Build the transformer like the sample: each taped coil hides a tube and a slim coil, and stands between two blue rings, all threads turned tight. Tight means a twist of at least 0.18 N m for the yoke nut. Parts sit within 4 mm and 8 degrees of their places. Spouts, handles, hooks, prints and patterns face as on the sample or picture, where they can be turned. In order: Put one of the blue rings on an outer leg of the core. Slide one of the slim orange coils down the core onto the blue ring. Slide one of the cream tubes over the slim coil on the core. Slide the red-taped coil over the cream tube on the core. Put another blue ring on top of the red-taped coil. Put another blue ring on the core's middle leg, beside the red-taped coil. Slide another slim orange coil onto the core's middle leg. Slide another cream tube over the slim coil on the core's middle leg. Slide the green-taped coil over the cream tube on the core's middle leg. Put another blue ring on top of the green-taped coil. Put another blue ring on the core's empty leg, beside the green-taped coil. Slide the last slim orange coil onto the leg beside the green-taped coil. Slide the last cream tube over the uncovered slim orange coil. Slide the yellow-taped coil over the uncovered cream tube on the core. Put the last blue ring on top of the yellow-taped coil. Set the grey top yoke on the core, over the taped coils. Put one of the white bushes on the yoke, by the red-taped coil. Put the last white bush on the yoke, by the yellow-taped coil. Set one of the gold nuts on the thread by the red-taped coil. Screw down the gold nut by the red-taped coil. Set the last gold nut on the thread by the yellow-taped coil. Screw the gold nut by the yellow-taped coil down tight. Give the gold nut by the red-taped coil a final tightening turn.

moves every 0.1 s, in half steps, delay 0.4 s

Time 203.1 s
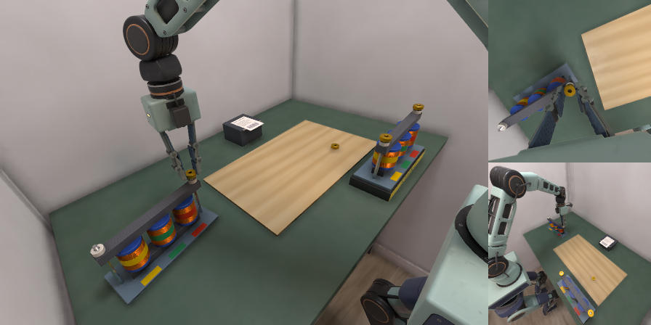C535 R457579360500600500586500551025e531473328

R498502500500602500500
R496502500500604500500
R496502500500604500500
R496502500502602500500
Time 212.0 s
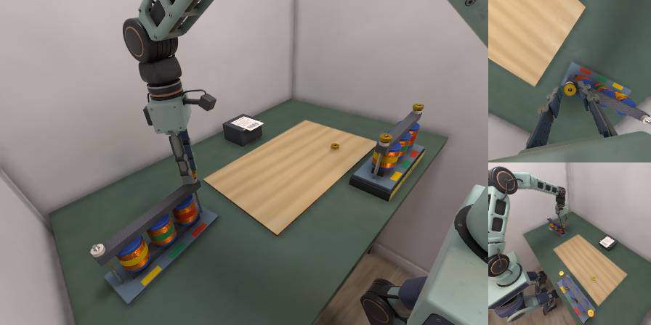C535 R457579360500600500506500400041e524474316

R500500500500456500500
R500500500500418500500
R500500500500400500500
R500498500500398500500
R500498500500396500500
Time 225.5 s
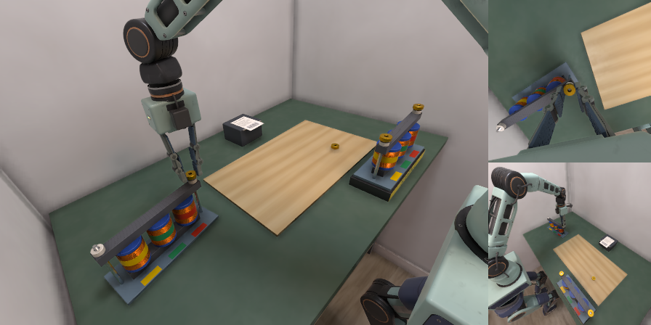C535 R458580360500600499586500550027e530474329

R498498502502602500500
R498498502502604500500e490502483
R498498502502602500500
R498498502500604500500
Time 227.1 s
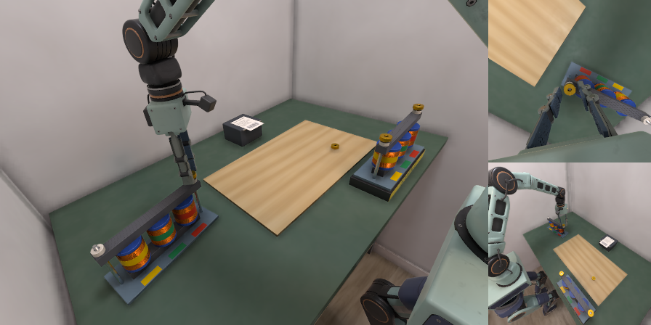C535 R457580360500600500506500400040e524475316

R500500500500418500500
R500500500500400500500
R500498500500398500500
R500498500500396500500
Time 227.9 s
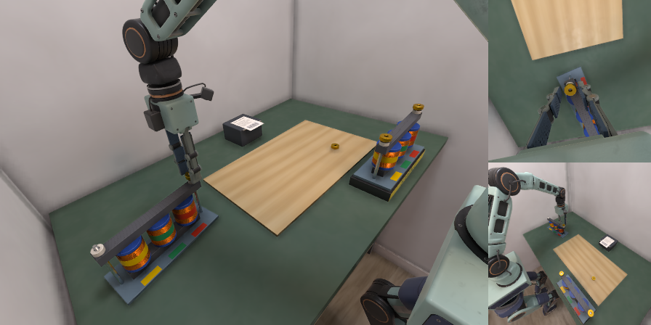C535 R457580360500600500577500436040e526474320

R500500500500398500500
R500502500500400500500
R502500500500398498500
R502500500500396498500
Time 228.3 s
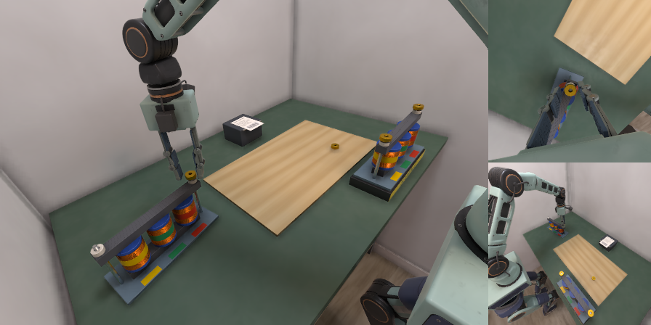C535 R457580360500600501600500510040e529474325

R500500500500398500500
R500500500498398500500
R500500500498396500500
R500500500500398500500
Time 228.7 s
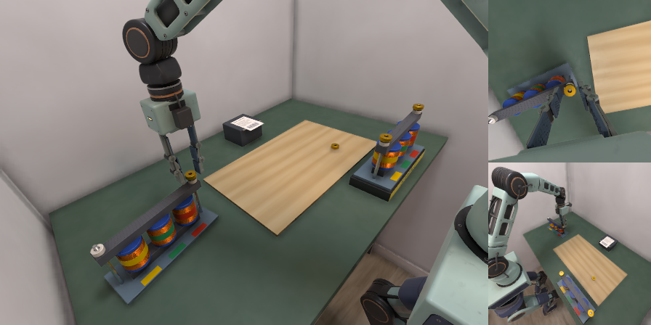C535 R457580360500600500564499577040e531474330

R500500500500398500500
R500500500500396500500
R500500500500398502500
R500500500500398502500e514510531
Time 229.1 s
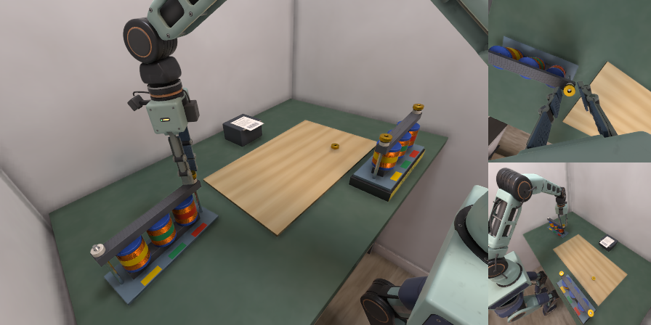C535 R457580360500600500491500600040e534475335

R500500500500398500500
R500500500500396500500
R500500498500396500500
R500500500500398500500
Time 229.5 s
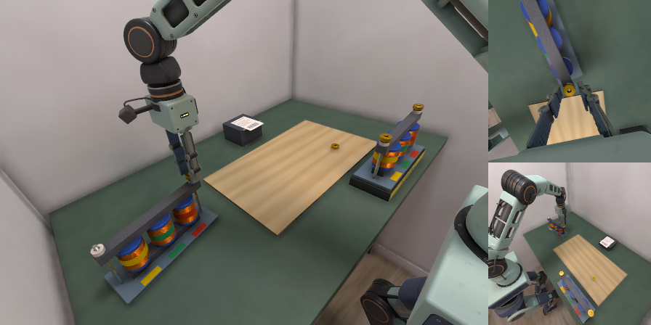C535 R457580360500600500423500564040e536477341

R500500500500398500500
R500502500500398500500
R500500500500404500500
R500500500500442500500
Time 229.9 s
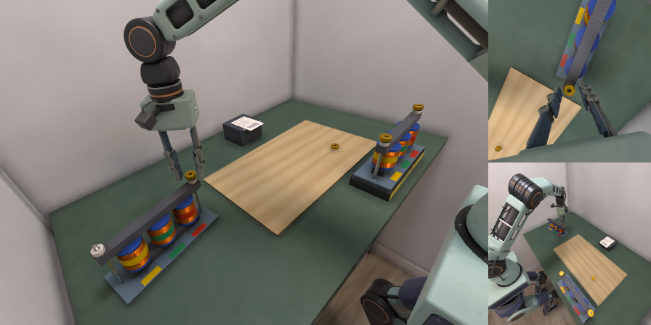C535 R457580360500600500400500490040e538480347

R500500500500480500500
hold
R500500500498500500477
hold
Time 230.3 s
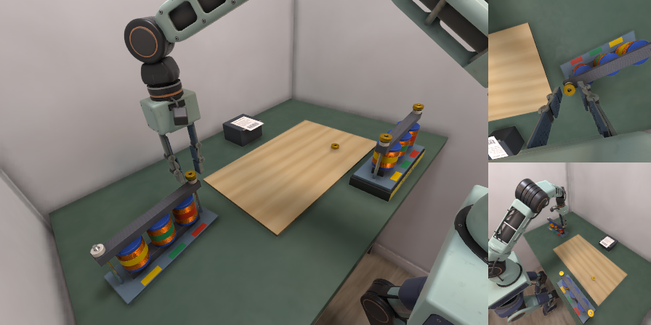C535 R457580360500600500431500427040e540483352

hold
hold
hold
hold
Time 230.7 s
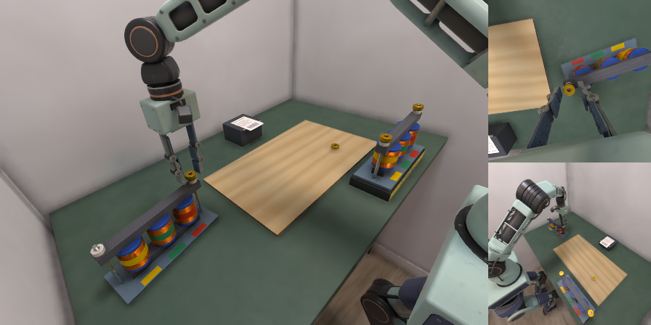C535 R457580360500600500434500425039e540484352

R498500498500508500500
R498500498500546500500
R498500498500586500500
R498500498502602500500e493484479
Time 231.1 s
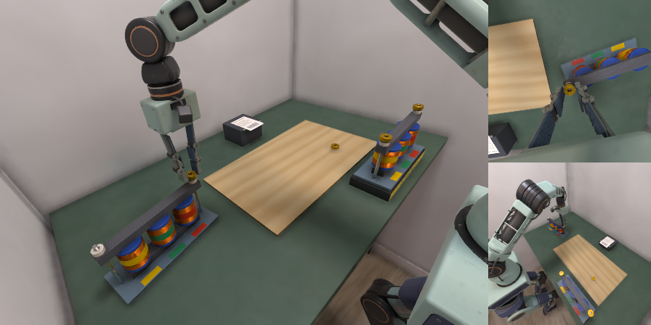C535 R457580360500600500434500425027e540484352

R498500498502606500500
R498500498500608500500
R498500498500608500500
R498500498500608500500
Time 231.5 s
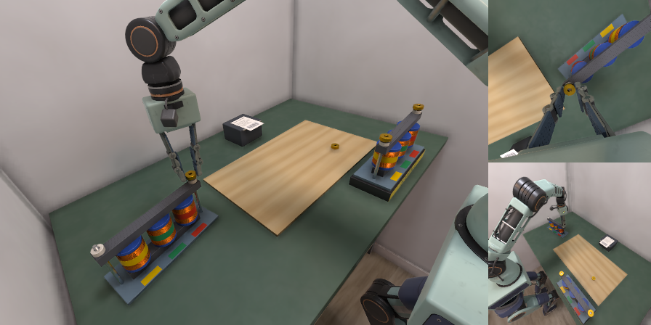C535 R457580360500600500408500460027e540482350

R498500498500608500500
R496500499500606500500
R496500500500608500500
R496500500500608500500
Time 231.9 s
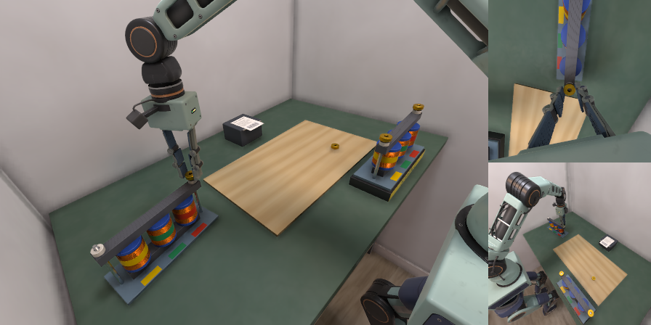C535 R458580360500600500408500539027e538478345

R496500500500606500500
R496500500500608500500
R496500500500608500500
R496500500500606500500
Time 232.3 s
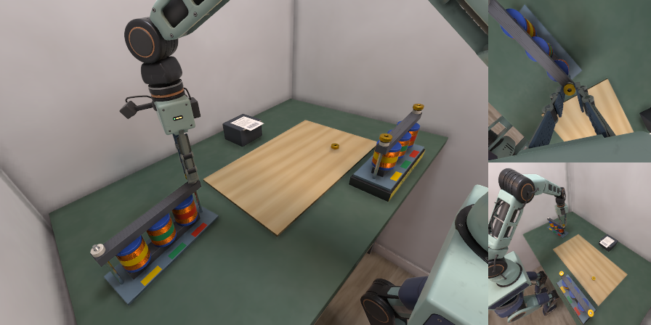C535 R458580360500600500465500594027e535476339

R496500502500606502500
R496500502500608502500
R496500502500608500500
R496500502502606500500
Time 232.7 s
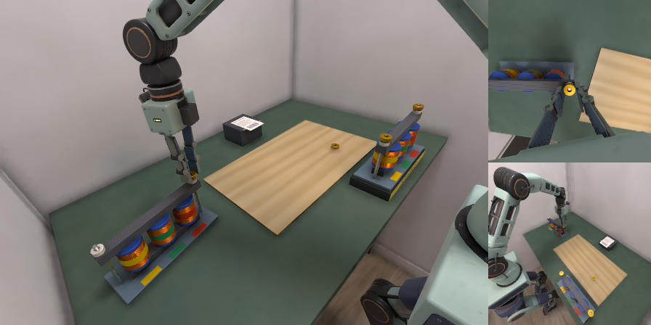C535 R458580360501600500544500590027e532474333

R496500502502608500500e491498479
R498500502502608500500
R498500502502606500500
R498500502502608500500
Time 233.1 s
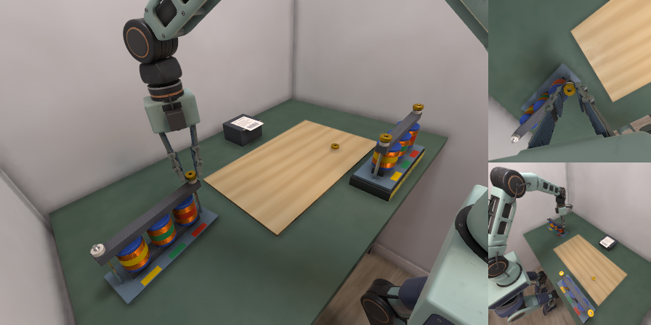C535 R458580360501600499595500530027e530474328

R498498502502608500500
R498498502502606500500
R498498502500598500513
R498498502500562500500
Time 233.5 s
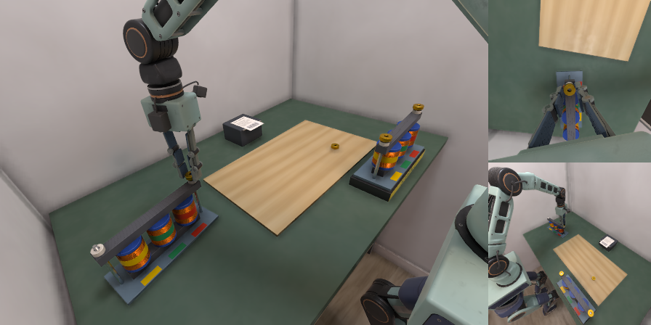C535 R457580360500600500587500451027e528474323

hold
hold
R502500500502500500500
hold
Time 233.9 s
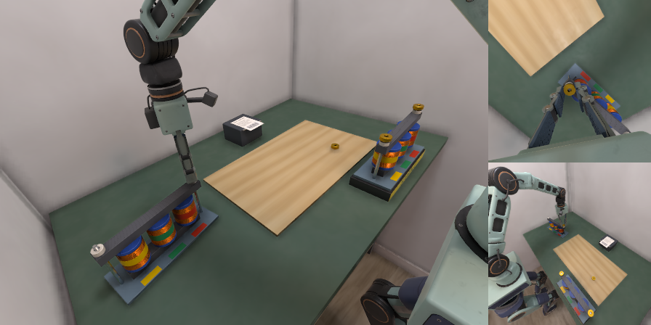C535 R457580360500600499530499405030e525474317

R500500500500500500500
hold
hold
hold
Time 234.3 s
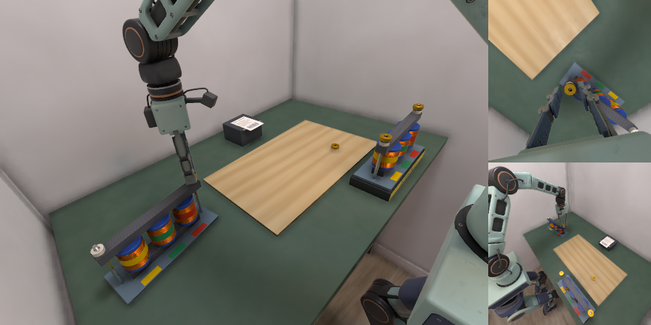C535 R457580360500600500527500404040e524474317

R500498500
R500490500
R502480502
R513472506500494500500
R526470515500486500500
R546484529500476500500
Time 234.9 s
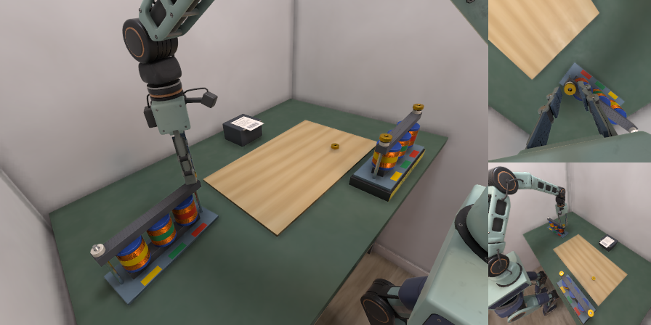C535 R457579360500600500527500404040e524474317

R561500537500466500500
R567510540500462500500
R567510540500464500500
R567508540500464498500
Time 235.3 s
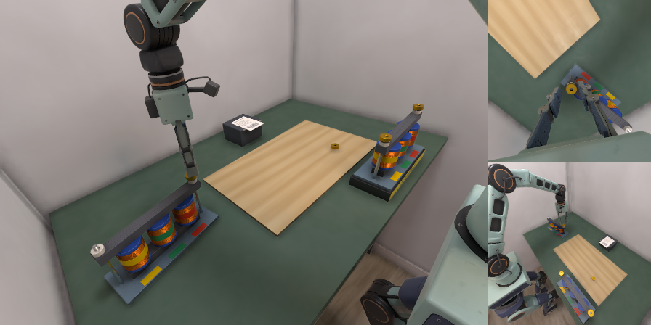C535 R460574362500600500531500405040e528471317

R570508542500464498500
R568510542500464500500
R567510540500464500500
R567508540500462498500
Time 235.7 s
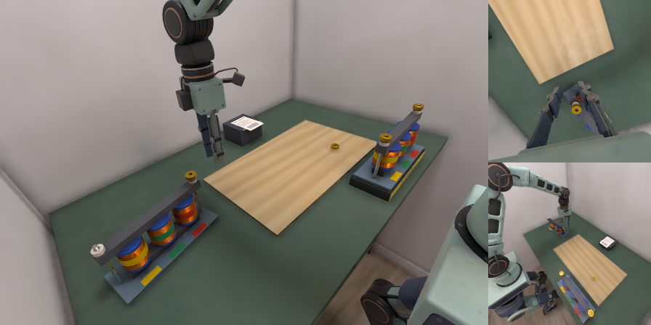C535 R474575370499600500555501417040e536466321

R568508542500462498500
R570508542500464500500
R570510542500464500500
R569510540500462500500
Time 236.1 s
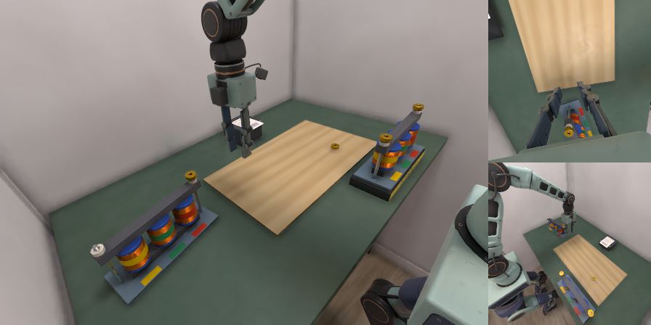C535 R489577379499600500576500435040e543464325

R567510540500462500500
R567508540500464500500
R568508542500464498500
R570508542502464498500
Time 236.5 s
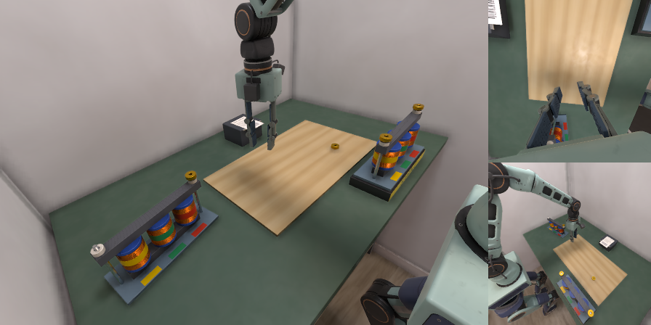C535 R505579389500600500591500460040e550462330

R567510540500462500500
R567510540500462500500
R568510542500464500500
R569510540500464500500
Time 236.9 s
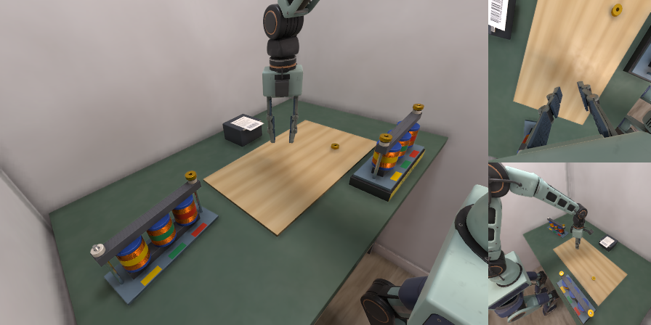C535 R520581398500600500599500487040e556462335

R567508540502464500500
R568508542502464500500
R567510540500462500500
R569512540500462498500
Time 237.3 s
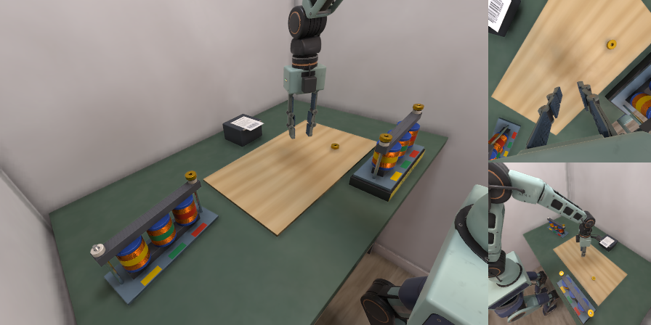C535 R535583407500600500599500516040e563463341

R568514542502464500500
R565524540502464500500
R565534538500466500500
R550546528500474500500
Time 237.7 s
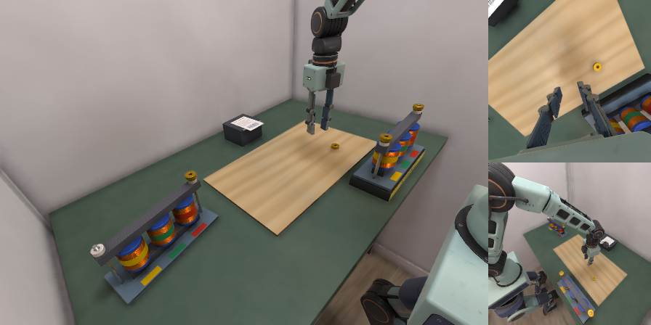C535 R550585416499600500590501543040e570465347

R532552518502482500500
R513542508
R502528504
R500514500
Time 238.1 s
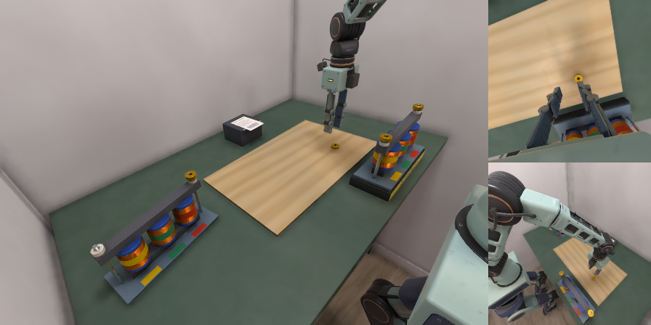C535 R565591424500600499576501565040e577470354

hold
hold
hold
R500502500500500502500
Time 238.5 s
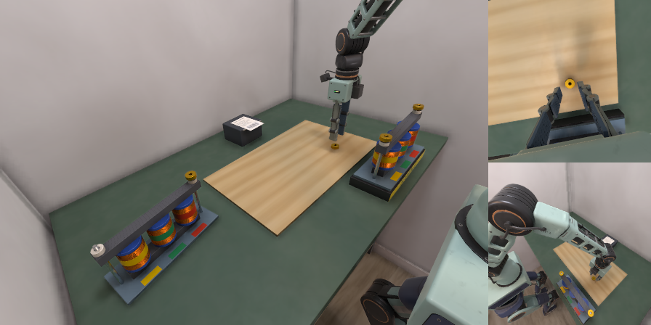C535 R569600427500600500570500571040e580475360

R502506500502498504500
R502516500507500507500
R502522500511500511500
R500530500509500509500
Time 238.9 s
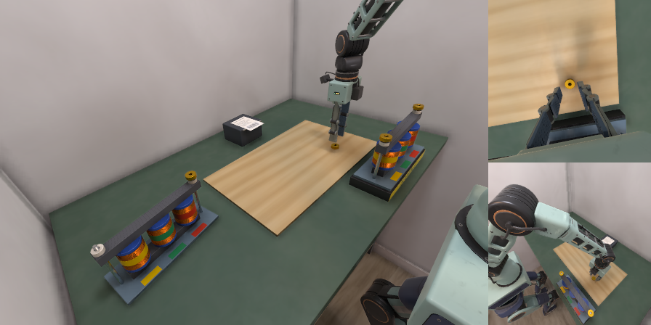C535 R569600427500600500570500571040e579475360

R502536500
R498532500
R500520500
hold
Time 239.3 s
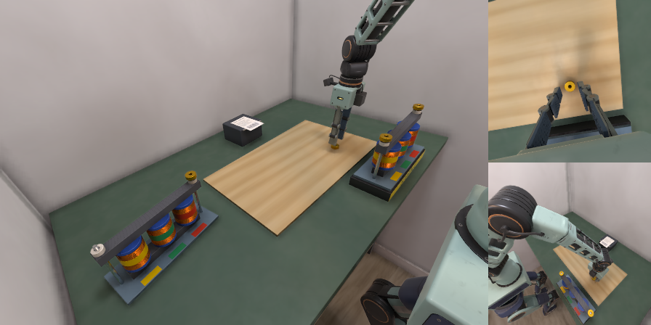C535 R570604427494600506570500572040e583474360

R500502500
R500500500500500500476
hold
R500500500
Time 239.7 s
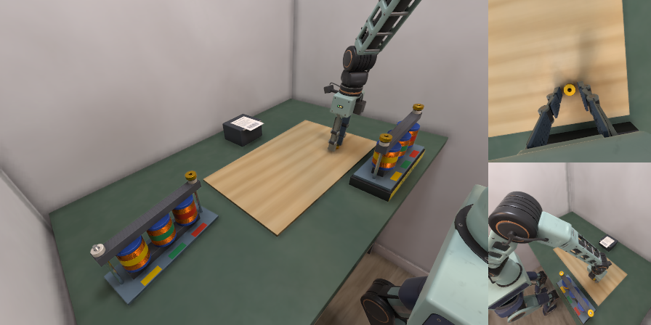C535 R570610427493600507570500572040e584477362

hold
hold
hold
hold
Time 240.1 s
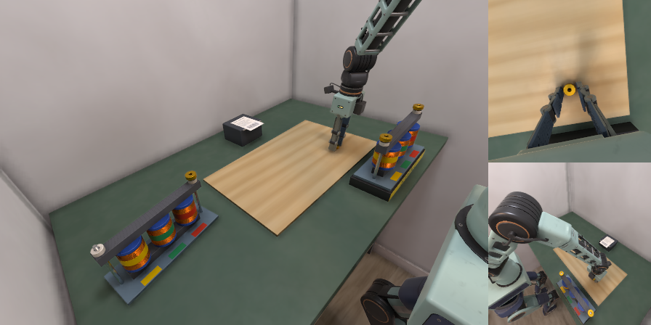C535 R570610427493600507570500572028e584477362

R500490500
R500478500
R498458498
R494438497
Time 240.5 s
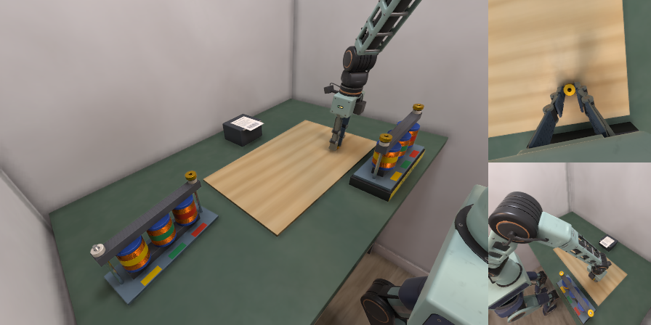C535 R570610427493600507570500572026e584477362

R480422484500496500500
R464416472500494500500
R446430458500492500500
R429450446498490500500
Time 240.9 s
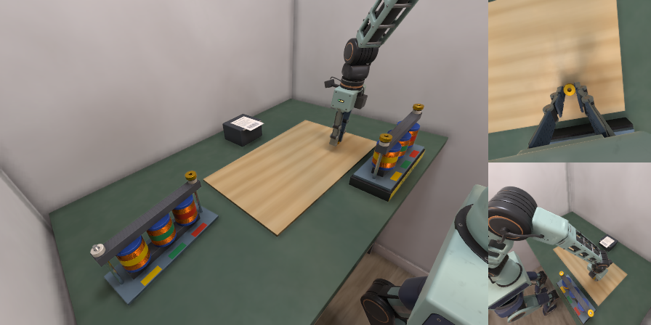C535 R569603427493600507570500572026e584474360

R422470439498488500500
R418480438500488500500
R416486436500486500500
R415486434498486500500
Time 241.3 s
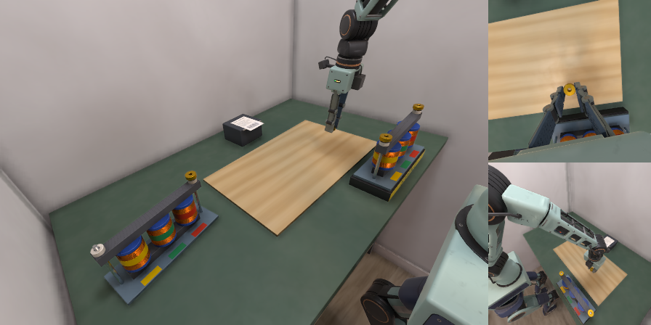C535 R560587419493599507566500575026e581465348

R418486436498488500500
R415486434498488500500
R415488434498486500500
R416486436500486502500
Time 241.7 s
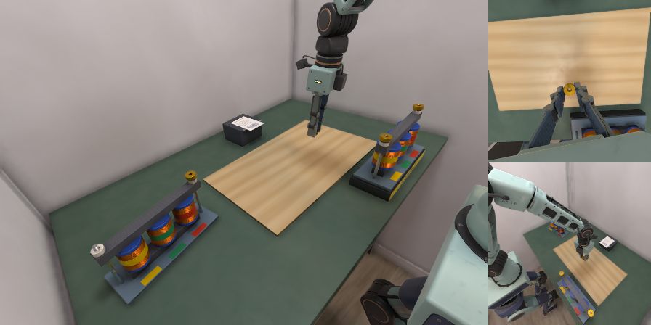C535 R542583405492599507558499581026e575459339

R418486436500486502500e485496480
R418486436498488500500
R416486436498488500500
R416486436500486502500
